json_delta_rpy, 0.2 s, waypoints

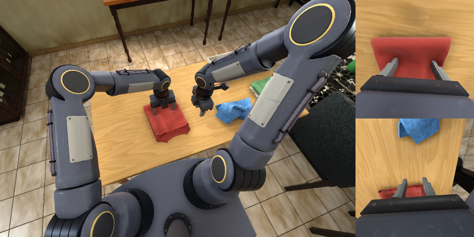R 370 -250 93, 1 -1 -100, -100 0 -1, 40. L 470 -99 23, 0 0 -100, -2 -100 0, 89. Base. Camera 34 -23 726, 45 -16 -88, -33 -94 0

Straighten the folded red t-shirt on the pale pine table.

{"right": {"position": {"x": 0.0, "y": 0.0, "z": -0.1}}, "left": {"position": {"x": 0.3, "y": 0.6, "z": -0.8}, "rotation": {"roll": 0.0, "pitch": 0.1, "yaw": -2.5}}}
